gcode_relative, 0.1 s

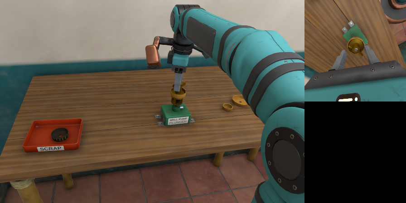R 606 -7 1002, 0 0 -100, -92 40 0, 56. Camera -75 237 1416, 80 -18 -57, -18 -98 5

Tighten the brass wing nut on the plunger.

G91 G1 X0.3 Y0.0 Z-0.2
